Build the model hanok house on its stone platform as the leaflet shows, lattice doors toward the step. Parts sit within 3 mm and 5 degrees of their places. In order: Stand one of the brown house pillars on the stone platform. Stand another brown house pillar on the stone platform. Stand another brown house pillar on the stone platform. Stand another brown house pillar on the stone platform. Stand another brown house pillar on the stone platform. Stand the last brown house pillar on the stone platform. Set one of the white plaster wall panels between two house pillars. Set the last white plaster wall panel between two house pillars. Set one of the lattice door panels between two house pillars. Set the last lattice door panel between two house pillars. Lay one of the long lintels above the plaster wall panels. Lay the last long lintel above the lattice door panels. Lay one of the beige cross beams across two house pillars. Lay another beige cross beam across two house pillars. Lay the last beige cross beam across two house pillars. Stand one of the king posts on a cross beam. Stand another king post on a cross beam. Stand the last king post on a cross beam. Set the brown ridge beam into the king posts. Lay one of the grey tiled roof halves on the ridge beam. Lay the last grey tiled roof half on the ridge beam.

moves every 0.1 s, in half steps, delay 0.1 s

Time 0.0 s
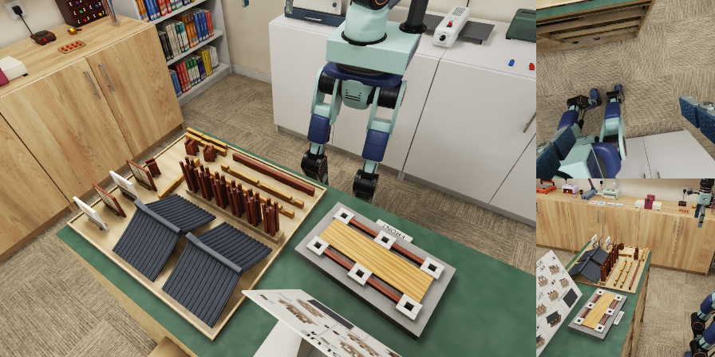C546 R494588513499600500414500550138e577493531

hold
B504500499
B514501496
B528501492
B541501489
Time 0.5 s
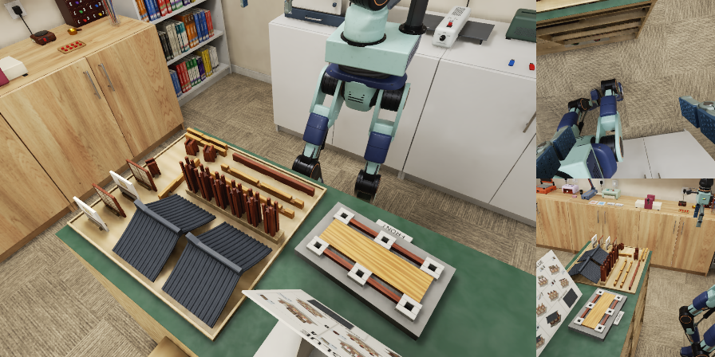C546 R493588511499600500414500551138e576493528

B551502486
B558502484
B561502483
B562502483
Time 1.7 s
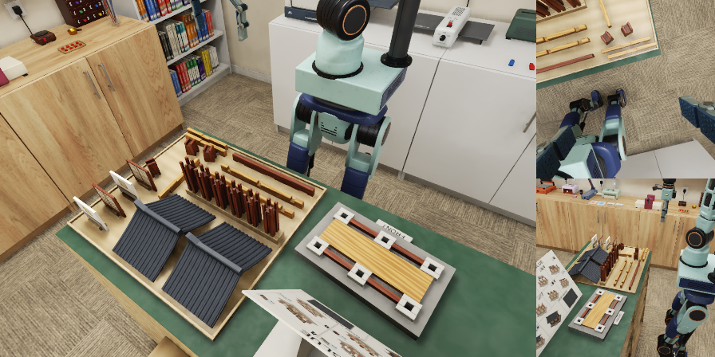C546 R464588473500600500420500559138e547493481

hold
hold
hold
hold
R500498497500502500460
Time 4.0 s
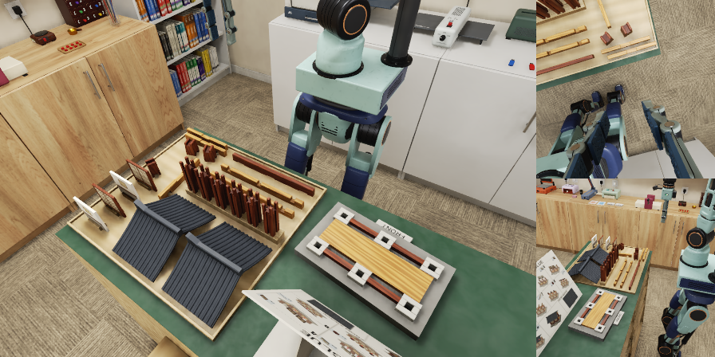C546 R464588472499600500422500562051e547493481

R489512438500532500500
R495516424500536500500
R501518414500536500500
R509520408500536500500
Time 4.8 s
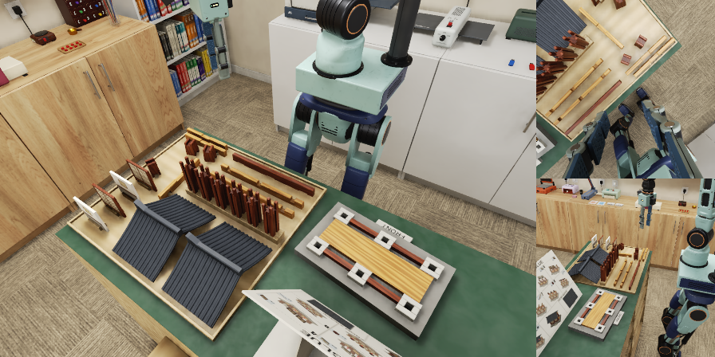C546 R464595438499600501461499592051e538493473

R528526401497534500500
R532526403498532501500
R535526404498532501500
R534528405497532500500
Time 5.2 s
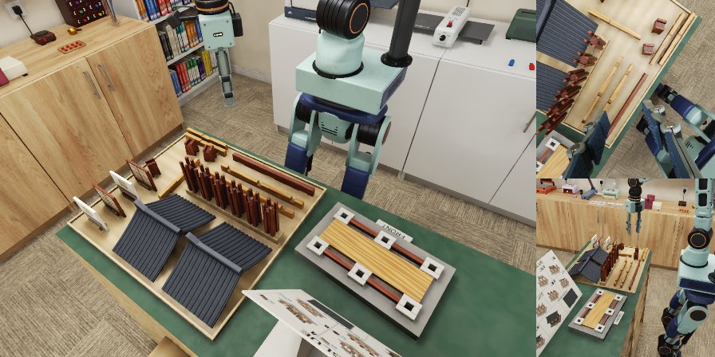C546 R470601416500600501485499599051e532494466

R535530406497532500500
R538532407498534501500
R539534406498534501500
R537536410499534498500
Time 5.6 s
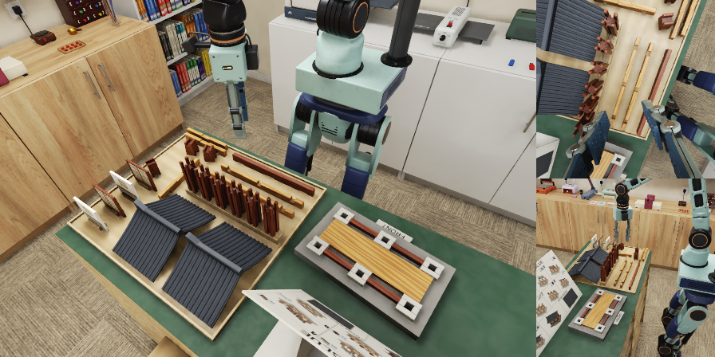C546 R478607395499600501510499600051e527497455

R535536414499536498500
R534538419498536501500
R533540428498536501500
R528536441497534500500
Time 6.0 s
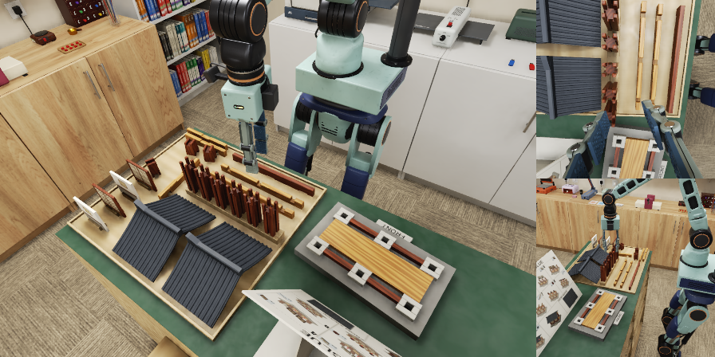C546 R486615376500600501536499593051e524503442

R519532456497528500500
R513524470498522501500
R510516480498514501500
hold
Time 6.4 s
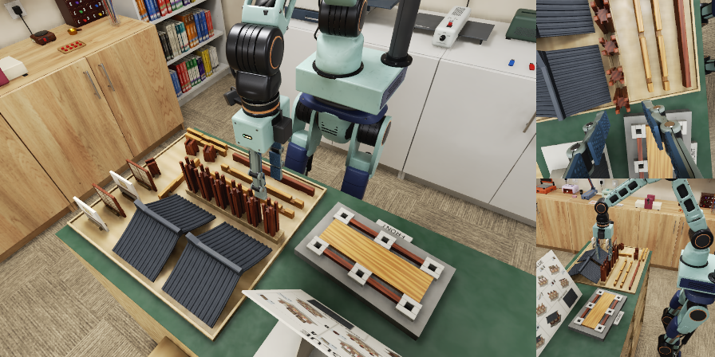C546 R491622365500600501555499584051e524507433

R502502499499502498500
hold
hold
R498512501
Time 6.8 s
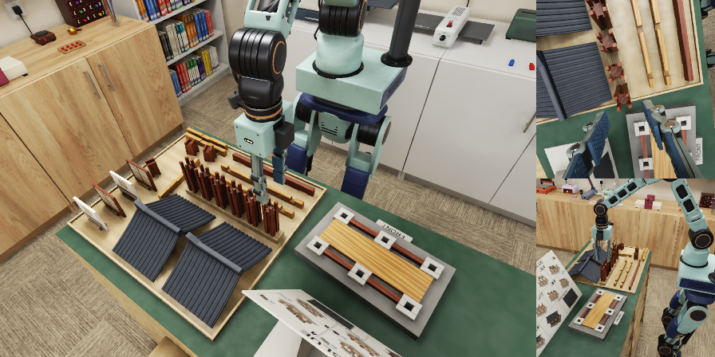C546 R492623364500600500558500582051e524508432

R497526502
R494538502500502503500
R493542500
R497542500
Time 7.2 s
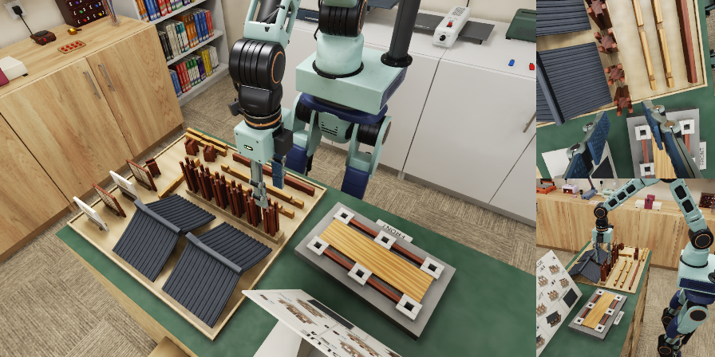C546 R491628364500600500558500581051e523509430

R498544501
R500542500
R500536500
R500528500
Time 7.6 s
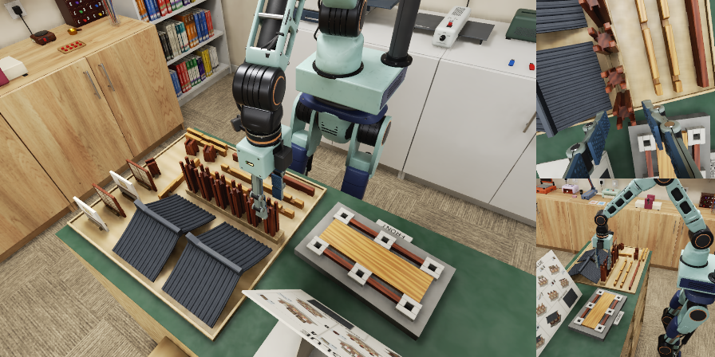C546 R491638364499600500558500581051e521513426

R500520500
R500510500
R500504500
hold
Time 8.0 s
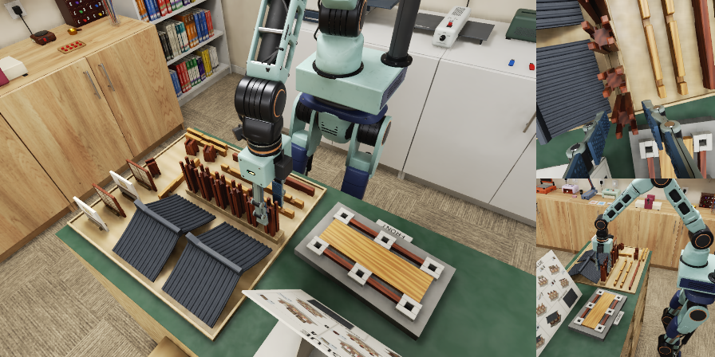C546 R491642364499600500558501581051e521515424

R500500500500500500463
hold
hold
hold
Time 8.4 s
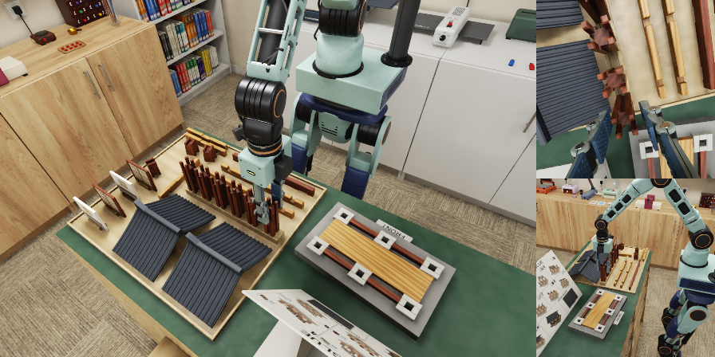C546 R491643364499600500558501581037e521515424

hold
hold
hold
hold
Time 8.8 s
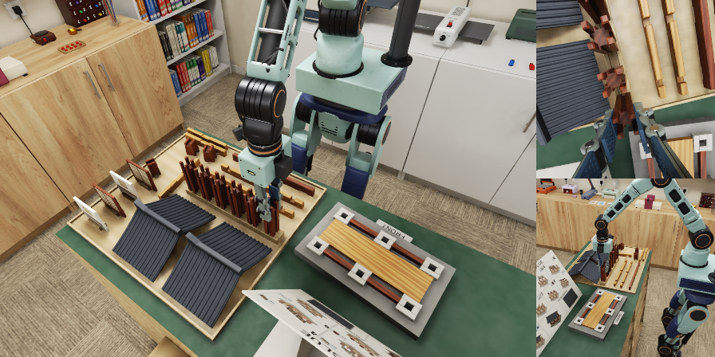C546 R491642364499600500558501581025e521515424

R500476500
R502454499
R513448490500502500500
R527456480
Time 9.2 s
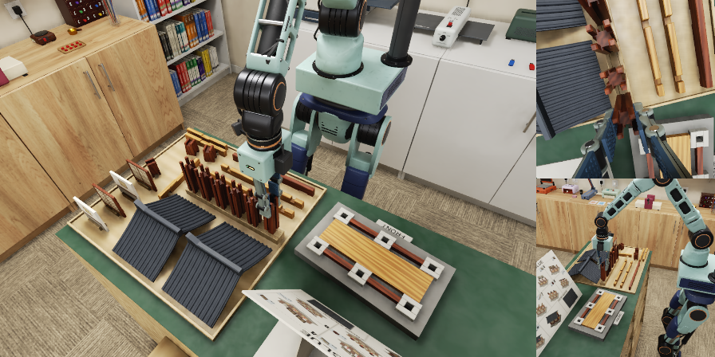C546 R491638364499600500558501581025e522513426

R548462464500502500500
R566468451500504500500
R577474442e527506482
R581480442500504500500
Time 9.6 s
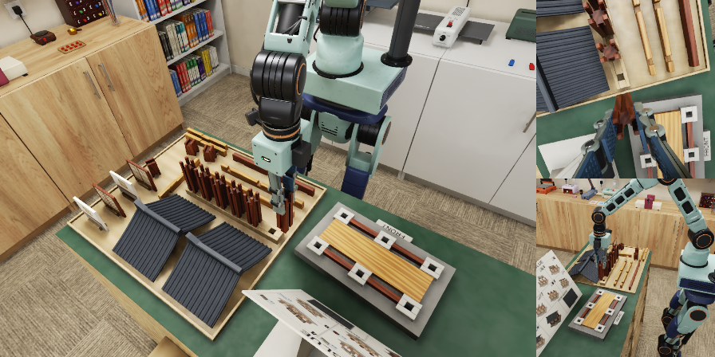C546 R501629357499600499560501580025e527511426

R581482442500504500500
R582486439500504500500
R583490438500504500500
R583494438499504498500
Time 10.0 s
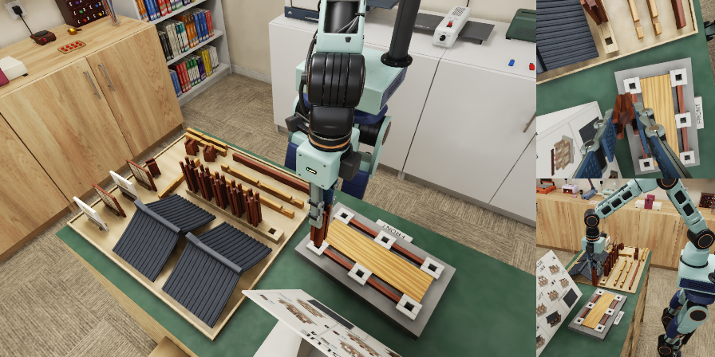C546 R518625344498600500562501578025e534514420

R583496440499504498500
R583498440499504498500
R582502439500504500500
R582506439500504500500
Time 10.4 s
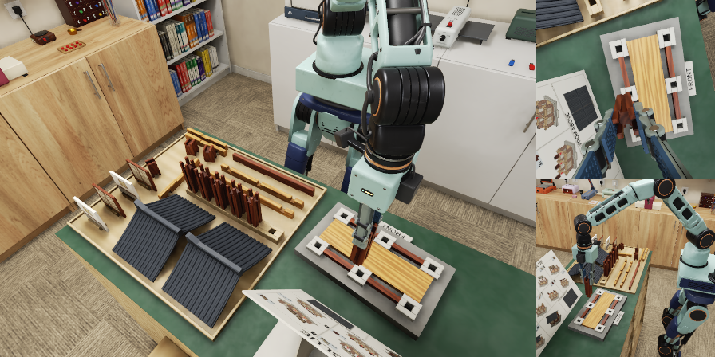C546 R537624331499600500565500576025e542521412

R577514442497504500500
R569520448497504500500
R551528462
R532532476499502498500
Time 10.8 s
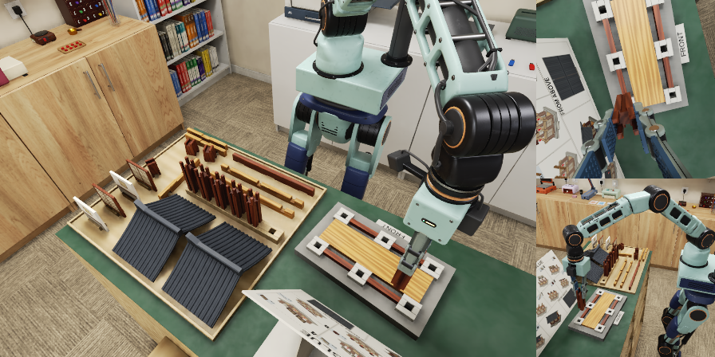C546 R554626319498600500567501574025e550532403

R513520488
hold
hold
hold
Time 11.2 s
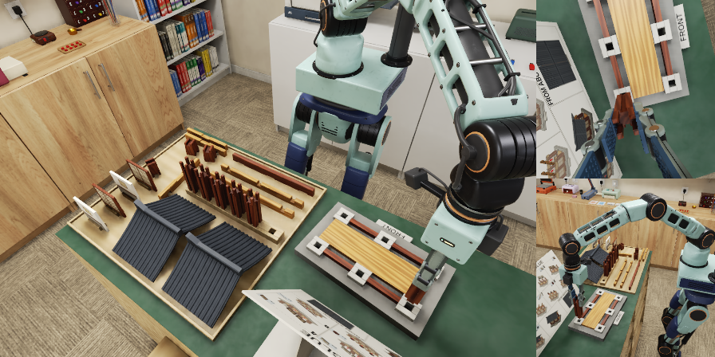C546 R558631315499600500568501574025e552537400

hold
R499504498
R499508496502498499500
R498510494
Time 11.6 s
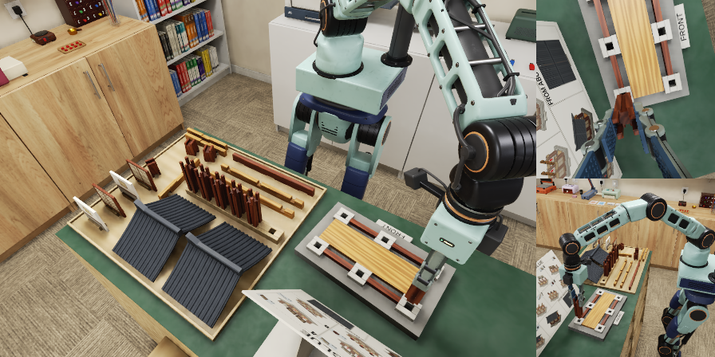C546 R558631315499600500568501574025e552537400

R498510494
R499510496
R499510498
R500510500
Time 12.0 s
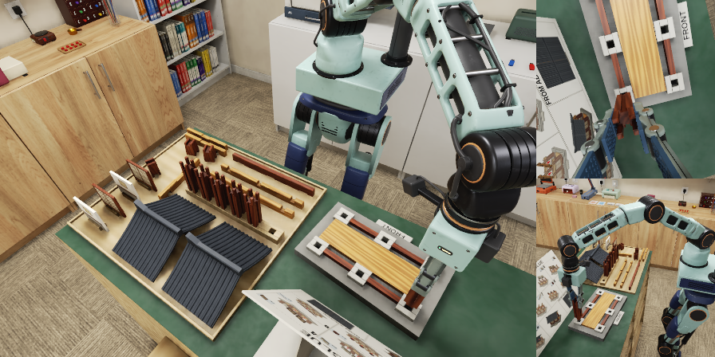C546 R558633314500600501567500574025e552540398

R500510500
R500510500
R500510500
R501510502
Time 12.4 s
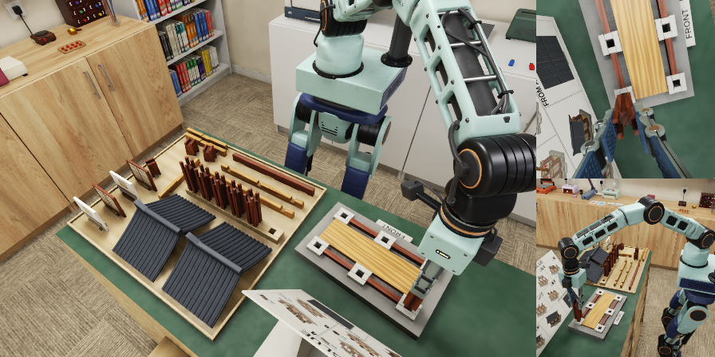C546 R558636314500600500567500574025e552540398

R501510502
R500510500
R500510500
R500512500
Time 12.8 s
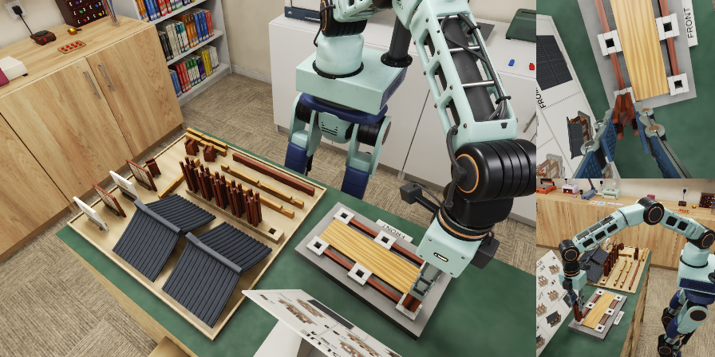C546 R558638314499600500567500574025e552541397

R500510500
R500510500
R500510500
hold
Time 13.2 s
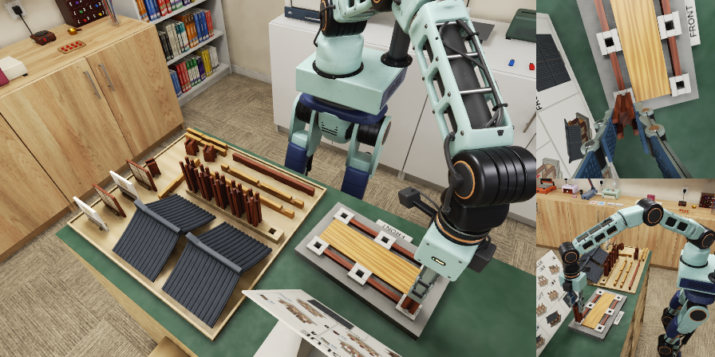C546 R558640314499600500567500574025e552542397

hold
R500502500503500500517
hold
R500502500500500500500
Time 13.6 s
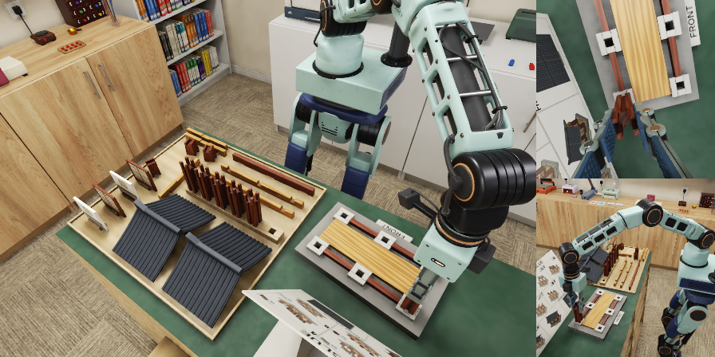C546 R558641314499600502567499574031e552543396

hold
hold
hold
R500472500
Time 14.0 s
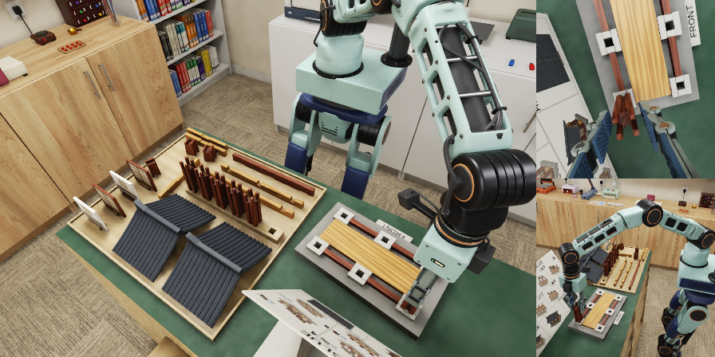C546 R558641314499600501567500574042e552543396

R498444501500500500508
R495434504
R486444511
R464454525500498500500
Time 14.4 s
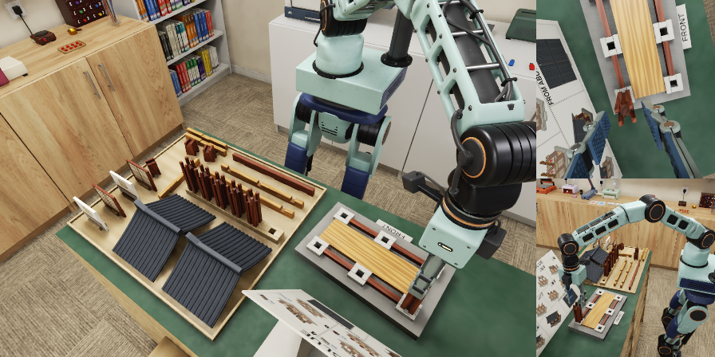C546 R557630315500600501567500574050e552539399

R444462542500496500500
R426468555500496500500
R418474561500496500500
R415482566
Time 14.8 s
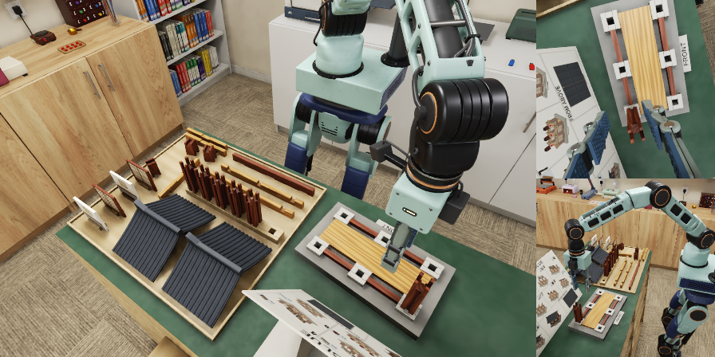C546 R544622324499600500565500576050e546527406

R413486568501498502500
R412490566501496502500
R412492566
R412496566503498500500
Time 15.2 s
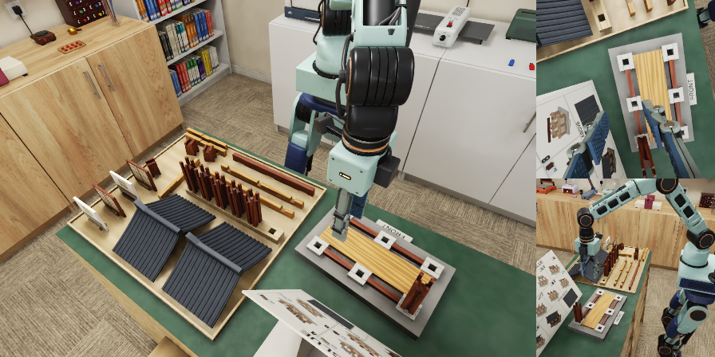C546 R525619339499600500563501577050e539516417

R412498566503496500500
R414502565500496500500
R412504566
R412508566501498502500
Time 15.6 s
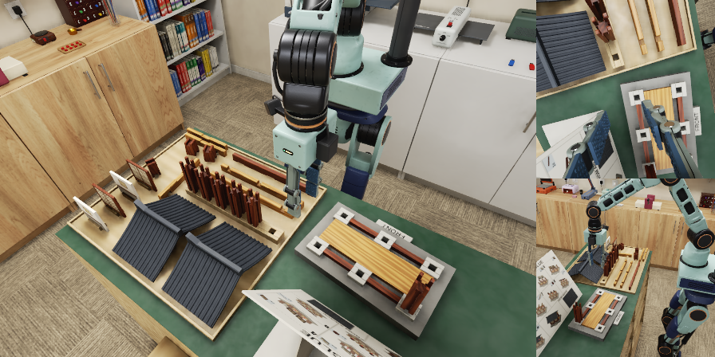C546 R505619353499600500562501579050e532510426

R414514565501496502500
R417520562
R425526556500498500500
R446532541500496500500e468504507
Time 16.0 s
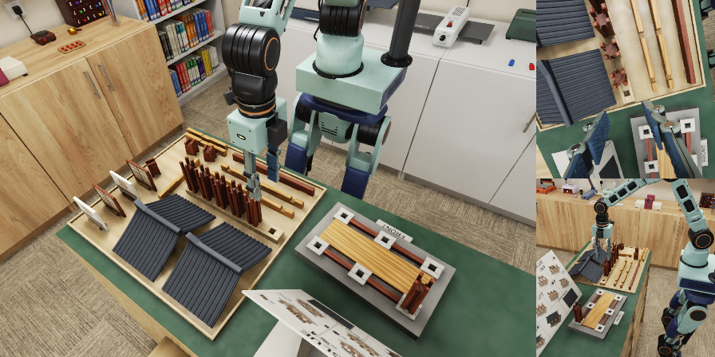C546 R487623367499600500560501580050e526508432

R465536526e473508500
R482524513
hold
hold
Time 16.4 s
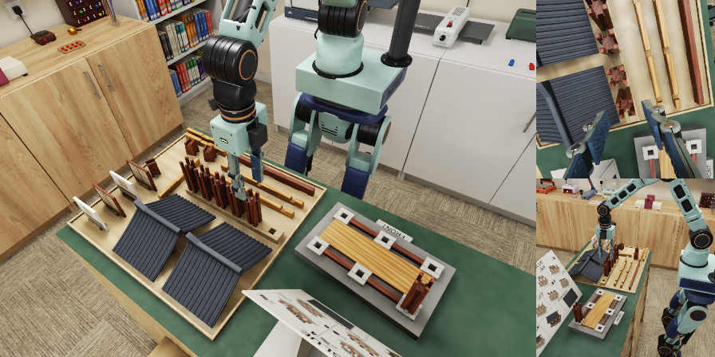C546 R480629372499600500559500581050e520509432

hold
hold
R500512500
R501526502501498502500
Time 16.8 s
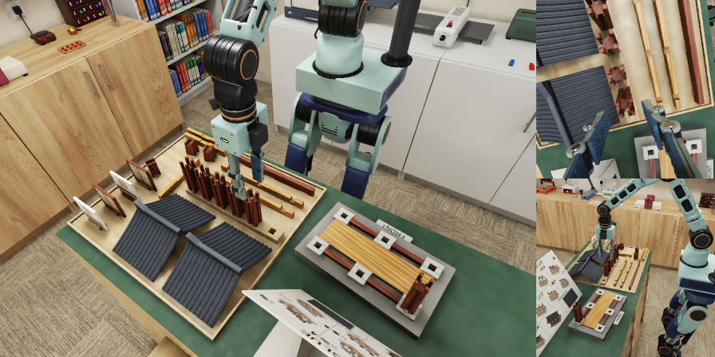C546 R480629372499600500559501581050e520509432

R501536502
R500540500
R500538500498500501500
R500536500
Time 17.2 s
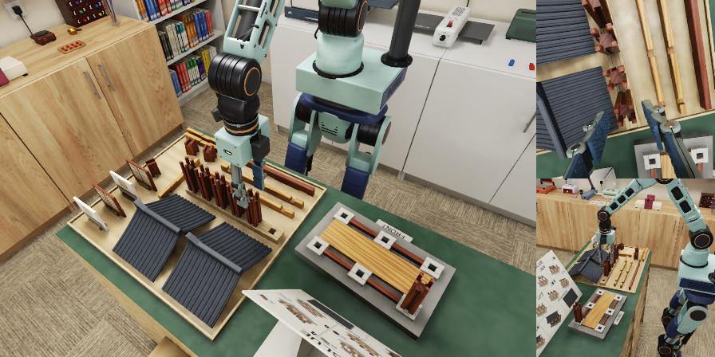C546 R480637372498600501558500581050e519511429

R500528500
R500522500
hold
R500502500
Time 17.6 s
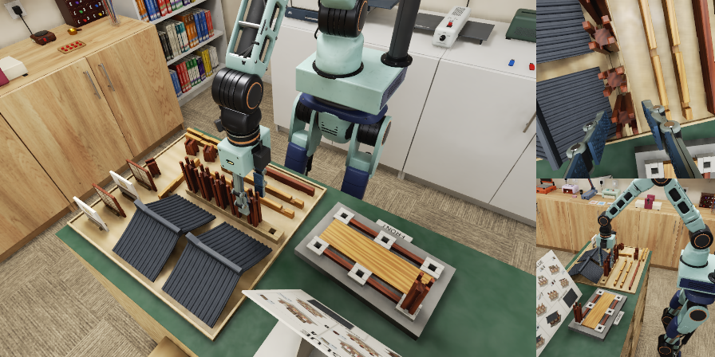C546 R480642372498600500558501581050e517514426

hold
R500500500500500500464
hold
hold
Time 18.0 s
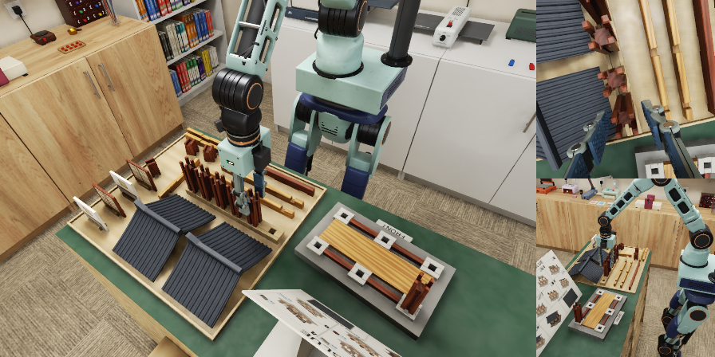C546 R480642372498600500558501581045e517514426

hold
hold
hold
hold
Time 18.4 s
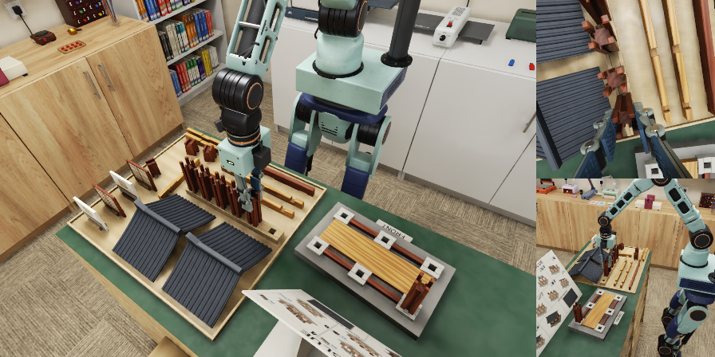C546 R480642372498600500558501581025e517514426

hold
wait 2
R500474500
R503450498
R520444493
